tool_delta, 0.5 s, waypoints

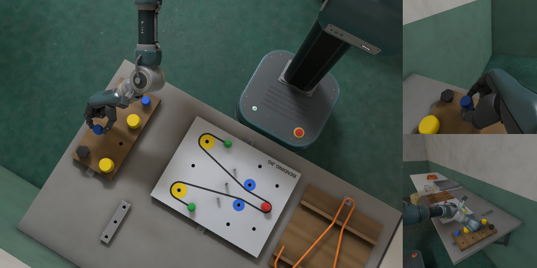R -294 1103 224, -27 69 -67, -93 -1 37, 12, tips 15 28 124, 15 66 125, 6 45 63, -10 41 57, -22 41 51. Base. Camera 1184, 0 98 18, 100 0 0

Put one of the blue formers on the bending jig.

R519377502500500500488t501508498i501493498m500500500r499501499l500500500
